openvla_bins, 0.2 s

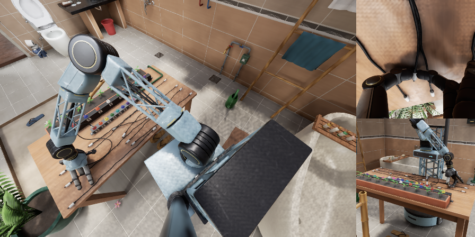R -599 310 769, -17 63 76, 45 73 -51, 6, tips 0 -18 157, 30 123 159, 0 12 159, -30 122 159. Base. Camera 829, 0 -49 -87

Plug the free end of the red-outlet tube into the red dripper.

128 123 120 130 127 126 0 128 134 123 128 124 132 128 122 121 128 125 130 128 128 128
